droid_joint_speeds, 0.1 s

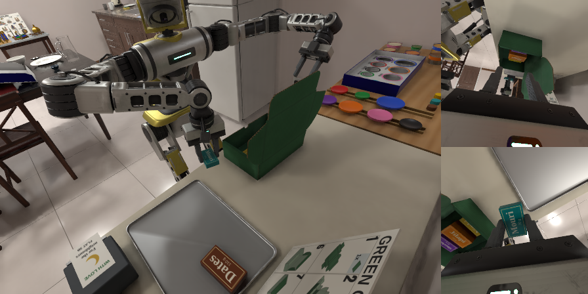R joints 106 41 -109 110 -81 79 -95, 411 -153 135, 0 0 -100, -33 -95 0, 41. L joints 90 81 -85 90 -45 87 -80, 403 338 219, 0 -71 -70, 100 -1 0, 50. Torso joints 365. Base. Camera 864 -435 604, -62 45 -64, 65 75 -10

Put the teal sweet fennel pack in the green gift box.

[-0.13, -0.68, 0.20, -0.33, 0.06, 0.05, -0.52, 0.66, 0.00, 0.00, 0.00, 0.01, 0.00, 0.00, 0.00, 0.54, 0.000, 0.000, 0.000, 0.00]
